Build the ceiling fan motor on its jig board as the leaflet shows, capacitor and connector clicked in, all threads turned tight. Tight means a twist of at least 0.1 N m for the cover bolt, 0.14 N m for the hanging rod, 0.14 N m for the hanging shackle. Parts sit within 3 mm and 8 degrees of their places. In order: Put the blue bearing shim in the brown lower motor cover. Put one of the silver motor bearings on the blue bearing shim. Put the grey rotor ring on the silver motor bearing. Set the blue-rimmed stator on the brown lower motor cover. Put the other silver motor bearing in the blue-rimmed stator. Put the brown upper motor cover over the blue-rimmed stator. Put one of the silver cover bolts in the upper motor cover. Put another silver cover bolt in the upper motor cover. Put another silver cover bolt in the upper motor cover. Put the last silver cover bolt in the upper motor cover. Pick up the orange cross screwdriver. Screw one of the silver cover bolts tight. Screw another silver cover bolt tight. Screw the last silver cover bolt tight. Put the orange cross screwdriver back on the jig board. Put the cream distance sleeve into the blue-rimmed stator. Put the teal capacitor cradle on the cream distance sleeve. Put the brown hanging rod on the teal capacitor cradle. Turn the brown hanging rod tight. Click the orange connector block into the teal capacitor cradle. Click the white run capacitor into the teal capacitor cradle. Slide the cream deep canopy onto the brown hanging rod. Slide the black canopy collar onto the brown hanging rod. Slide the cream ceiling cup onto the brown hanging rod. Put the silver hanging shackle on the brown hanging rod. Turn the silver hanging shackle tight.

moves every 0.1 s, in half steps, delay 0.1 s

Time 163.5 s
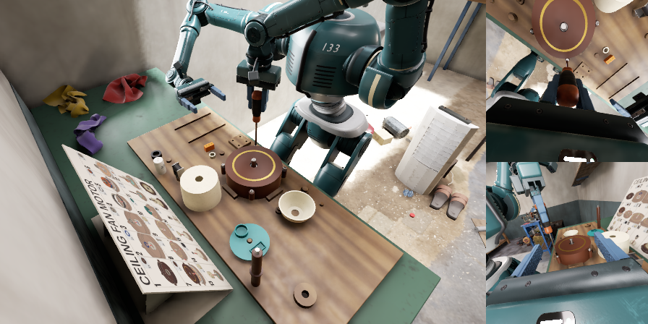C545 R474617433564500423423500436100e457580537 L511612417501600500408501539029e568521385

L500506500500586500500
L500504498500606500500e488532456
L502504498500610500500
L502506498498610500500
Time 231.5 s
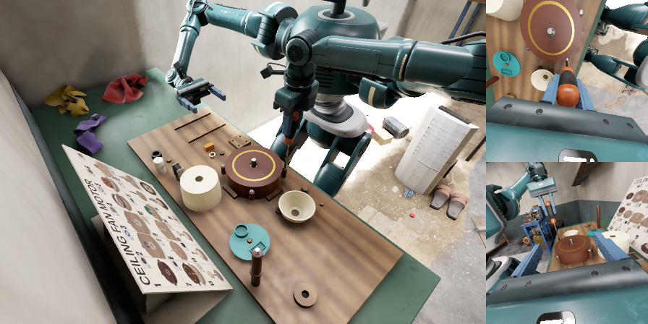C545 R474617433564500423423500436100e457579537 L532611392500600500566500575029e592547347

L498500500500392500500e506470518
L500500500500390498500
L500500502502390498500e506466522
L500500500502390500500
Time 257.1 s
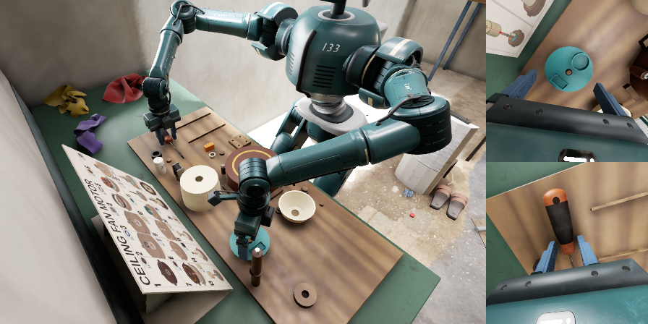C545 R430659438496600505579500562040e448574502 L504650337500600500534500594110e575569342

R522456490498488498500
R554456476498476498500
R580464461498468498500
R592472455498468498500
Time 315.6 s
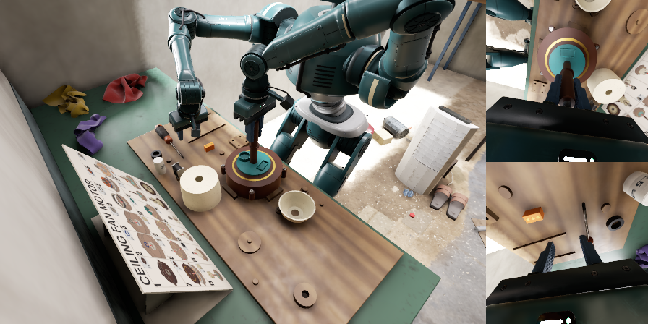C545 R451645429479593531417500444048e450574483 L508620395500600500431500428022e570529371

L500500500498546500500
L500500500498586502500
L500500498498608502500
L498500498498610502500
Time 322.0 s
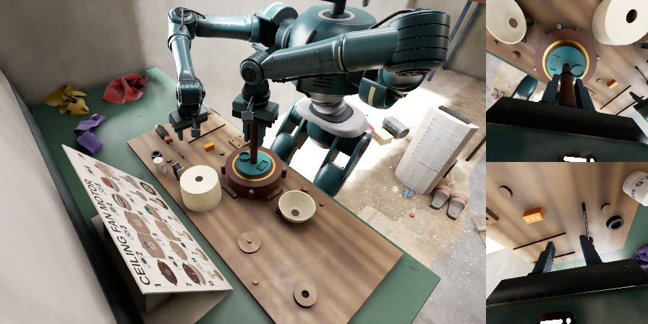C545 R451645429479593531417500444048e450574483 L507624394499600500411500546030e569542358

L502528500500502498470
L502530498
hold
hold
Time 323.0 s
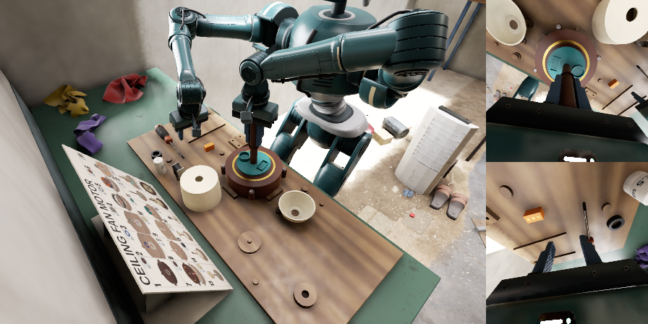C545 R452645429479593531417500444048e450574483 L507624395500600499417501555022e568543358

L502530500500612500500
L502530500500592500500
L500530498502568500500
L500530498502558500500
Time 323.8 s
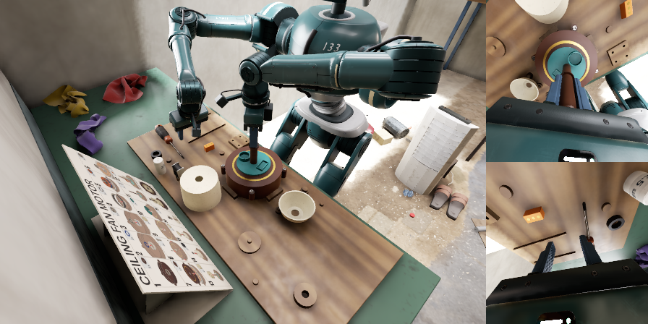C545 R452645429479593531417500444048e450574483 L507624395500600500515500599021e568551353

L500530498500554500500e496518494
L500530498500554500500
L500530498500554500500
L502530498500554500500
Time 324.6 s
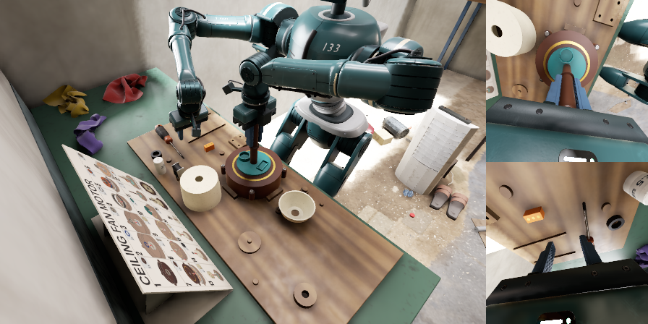C545 R452645429479593531417500444048e450574483 L507624395500600500579500561021e567556350

L500530498498554500500e496516494
L500530496498556500500e498514494
L502530496500552500500
L500530496500534500500
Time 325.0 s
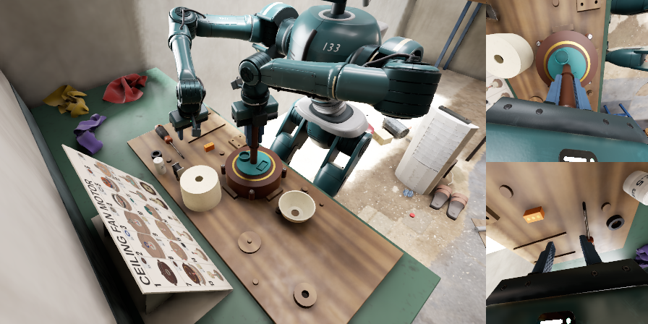C545 R452645429479593531417500444048e450574483 L507624395500600500596499529021e567557350

hold
L500530496498506500500
hold
hold
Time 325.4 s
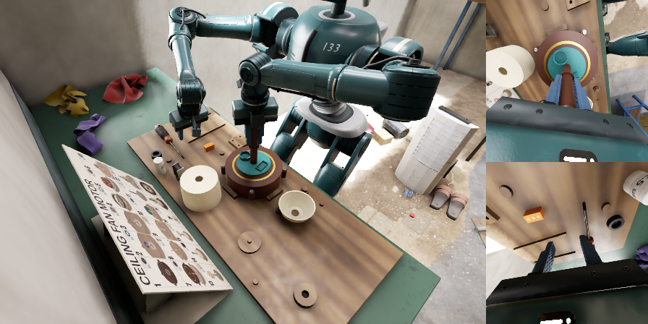C545 R452645429479593531417500444048e450574483 L507624395501600500599499515021e567558350

L500524496500504502500
L500520496498506502500
L500514496498510500500
L500508496498510500500
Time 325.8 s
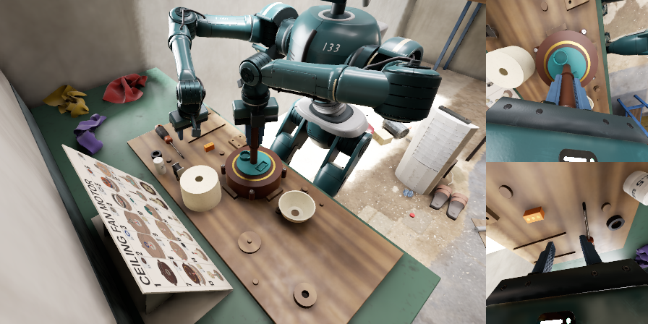C545 R452645429479593531417500444048e450574483 L508624395500600501599500514021e567558349

hold
L500506498498504502500
hold
hold
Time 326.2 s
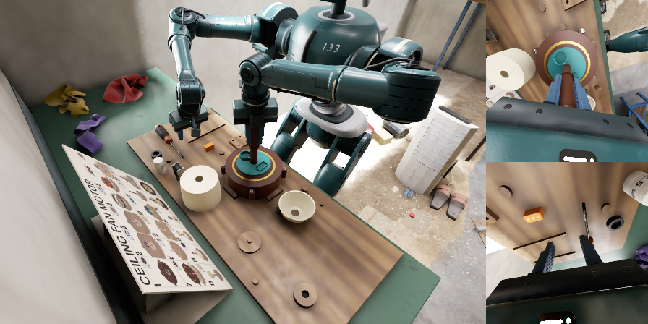C545 R452645429479593531417500444048e450574483 L508624395500600501600500510021e567559349

L500506496498506500500
L500506496498512500500
L500506496498514500500
L500504498498512500500
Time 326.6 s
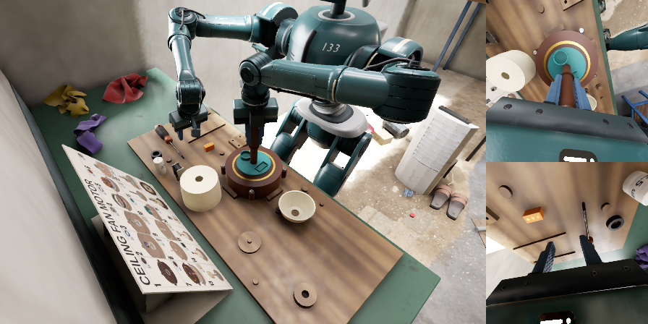C545 R451645429479593531417500444048e450574483 L508624395501600501600499506021e567559349

L500504498498508502500
hold
hold
hold
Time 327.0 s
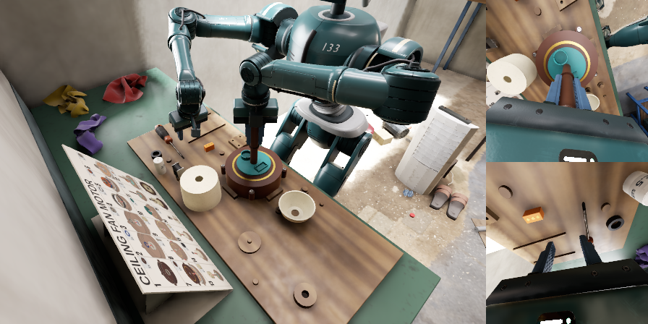C545 R451645429479593531417500444048e450574483 L508624395500600501600500500021e567559349

L500500500500500500500
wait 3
L500500500500500500510
L500500500500500500509
hold
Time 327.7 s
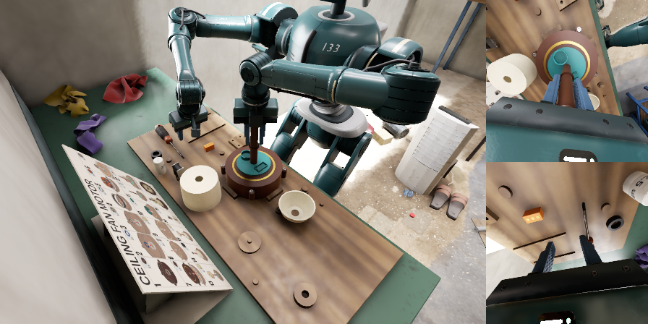C545 R451645429479593531417500444048e450574483 L508624395501600501600499500031e567559349

hold
L500492498
L500472498
R506498500 L498444498498502500500
R522494500 L498414498
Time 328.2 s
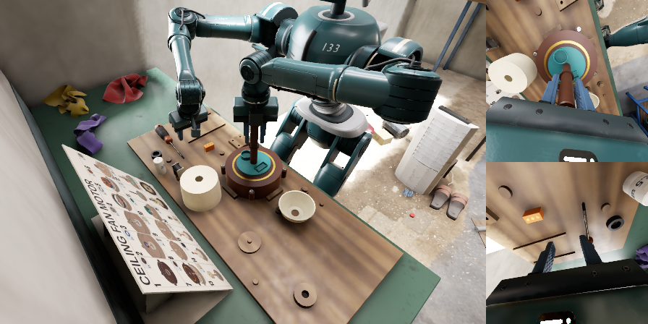C545 R451645429479593531417500444048e450574483 L508621395500600501600500500030e568558349

R544496498 L500396498502498502500
R566508496 L500396496504492502500e518458514
R572520493 L494424478510480500540
R558526496 L480476446518462502540
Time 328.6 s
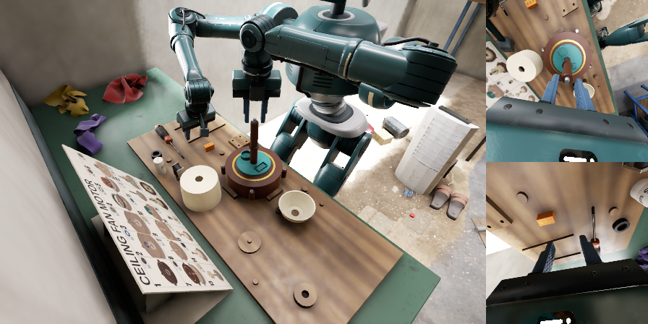C545 R460645428479593531417500444048e450574481 L507602394499600501600501502030e571551351

R536524498 L467522416524450504540
R516514498 L463546400524448506540
L463552402520452506540
L463554404518454508540e522544476
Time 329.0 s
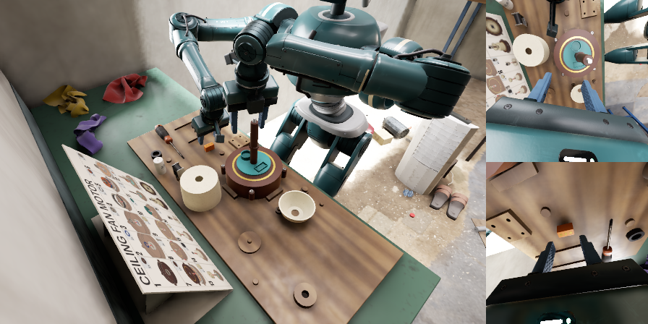C545 R468650427479593531417500444048e451576476 L502602379495599515594500533062e576556347

L463556402518454512539e520540480
L463556402516454514500
L463556404514454514500
L463556408514454516500
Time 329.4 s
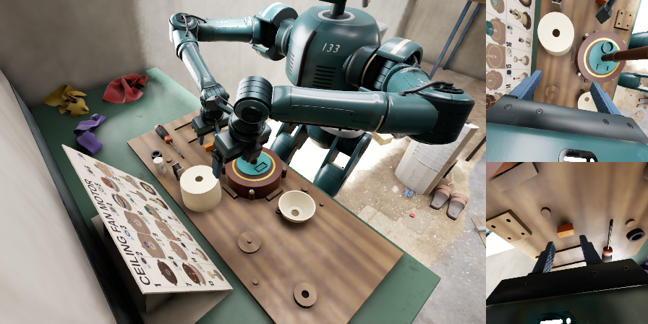C545 R468650427479593531417500444048e451576477 L494614359481595525578499562098e580565342

L467554416512456516500
L476544438510462516500
L484528464506472512500
L492512484502484506500
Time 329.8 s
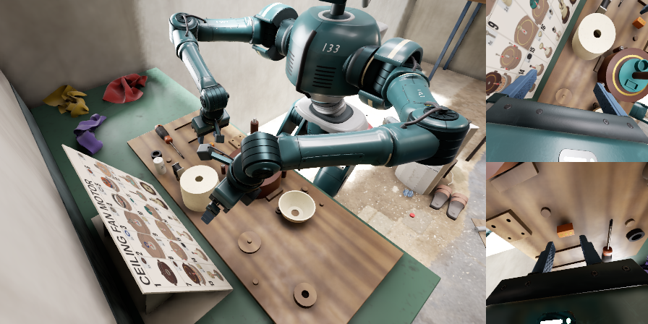C545 R468650427479593531417500444048e451576477 L487624343464590525556499583110e582574340

hold
hold
R500514500
R500526502500498502500
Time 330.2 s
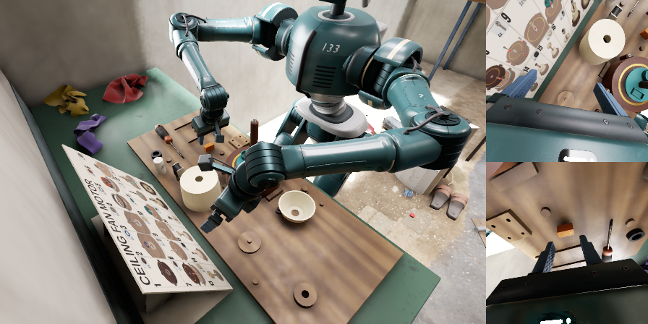C545 R468650428479593531417500444048e451576477 L486626341460588523550500587110e583575339

R500532502
R500528500
R500524500
R498518500
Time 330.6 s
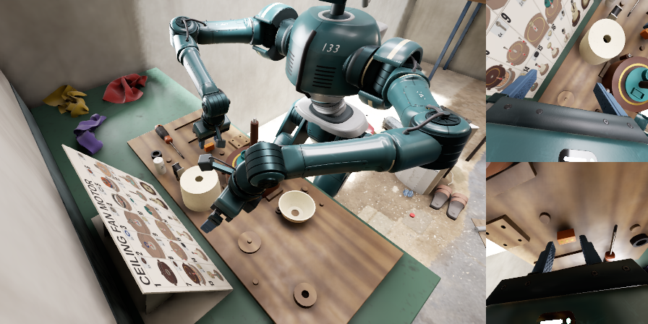C545 R468655428478593531418500443048e451579476 L486626341460588523550500587110e583575339

R498510500
hold
hold
R500500500500500500476
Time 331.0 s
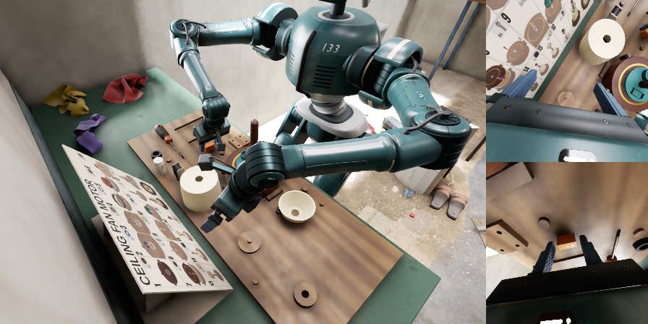C545 R468658428478593531418499443048e451580475 L486626341460588523550500587110e583575339

hold
hold
hold
hold
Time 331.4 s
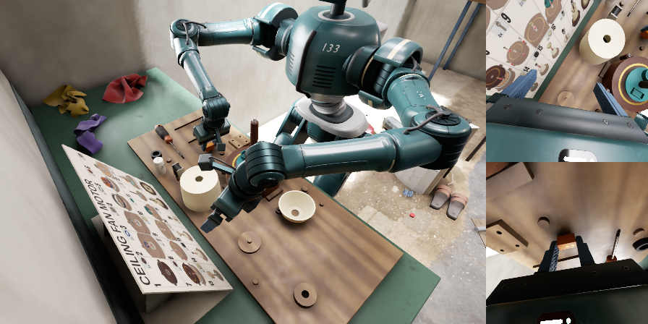C545 R468658428478593531418499443033e451580475 L486626341460588523550500587110e583575339

hold
R502472500
R504442498
R510412492500498500500
R518398486
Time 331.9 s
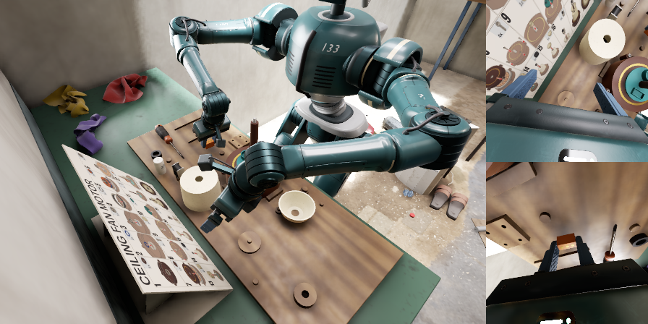C545 R468652428478593531418499443033e451577476 L486626341460588523550500587110e583575339

R524390476e516440486
R530394472502498500500e526428476
R538396466e538416470
R544400462500496500500e548412468
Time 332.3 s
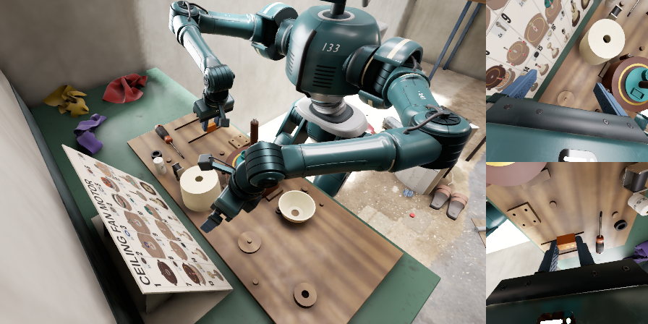C545 R473630423478593530418499442033e454565474 L486626341460588523550500587110e583575339

R550406456e558414464
R554410454500498498500e562426460
R558418450500496498500e568436457
R560420444e574444453
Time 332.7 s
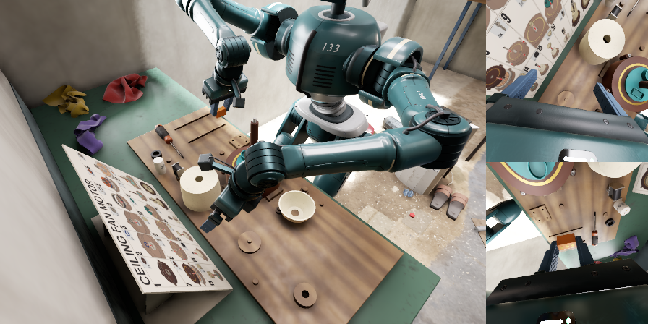C545 R483610414477593530420500441033e466548466 L486626341460588523550500587110e583575339

R566430440500496500500e584452447
R572440435500496500500e588464443
R575462429500496500500e586486435
R577488429500496500500
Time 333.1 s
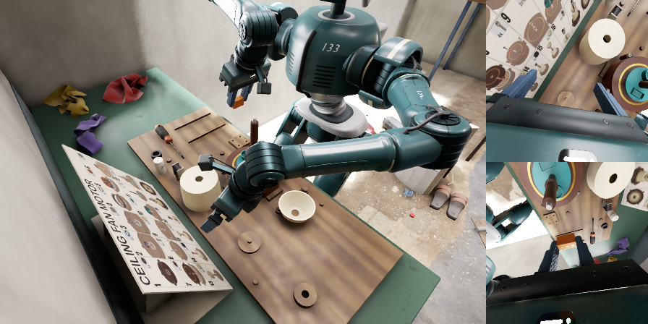C545 R497595402477593530421500438033e483537455 L486626341460588523550500587110e583575339

R566536440500496500500
R550576454500496500500
R526602474
R510612490
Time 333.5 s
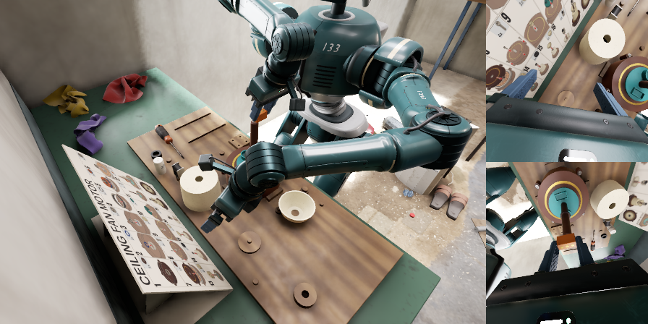C545 R510600389476592530423500436033e495543442 L486626341460588523550500587110e583575339

R500616498
R500612500
R500594500
R500568500
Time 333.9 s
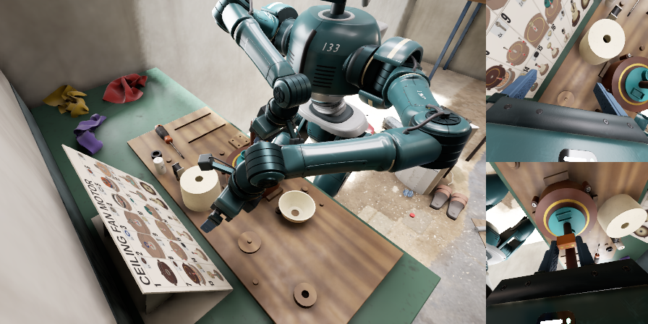C545 R512624388476592530423501436033e493553437 L486626341460588523550500587110e583575339

R500538500
hold
hold
hold
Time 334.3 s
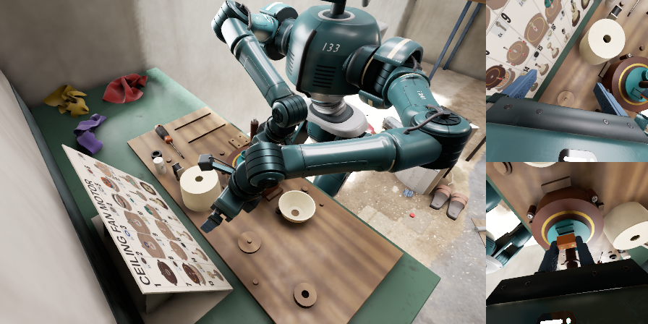C545 R512633388476593529423500436033e492558435 L486626341460588523550500587110e583575339

hold
R498508502498496500500
R498516502498492502500
R498522502
R500522500
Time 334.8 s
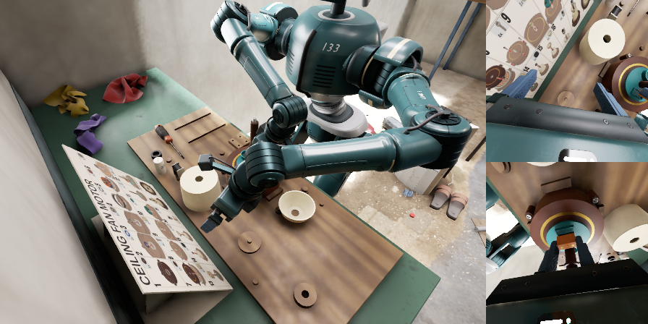C545 R511635388474593527426499433033e492558435 L486626341460588523550500587110e583575339

R500518500
R500512500
R500510500
R500508500e492516498
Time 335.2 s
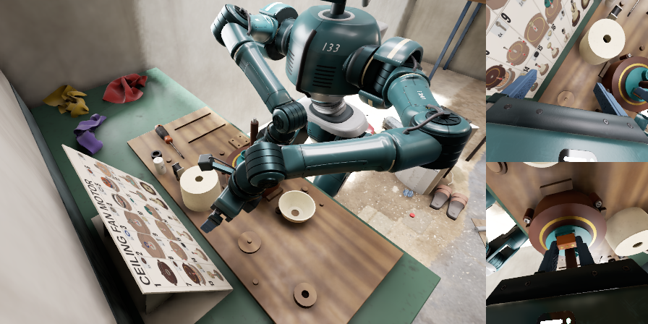C545 R511639388474593527426499433033e492560434 L486626341460588523550500587110e583575339

hold
hold
hold
hold
R498506500
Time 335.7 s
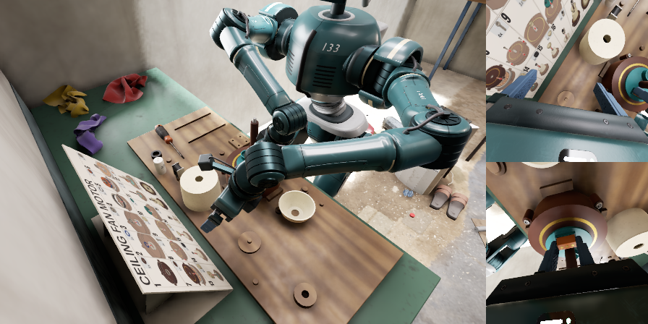C545 R512640388474593527426499433033e491562434 L486626341460588523550500587110e583575339

R500514500
R500518500
R500524500
hold
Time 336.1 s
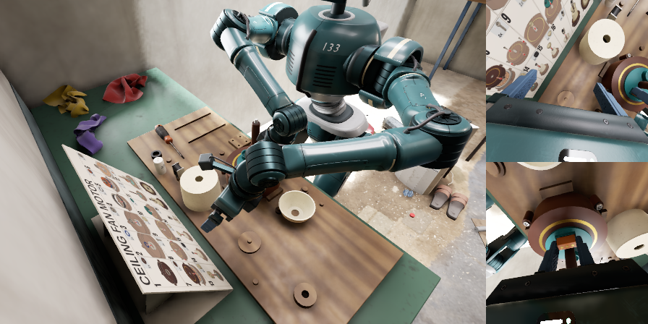C545 R512641388474593527425499433033e491562434 L486626341460588523550500587110e583575339

hold
hold
R498510502500500498508
R498498504
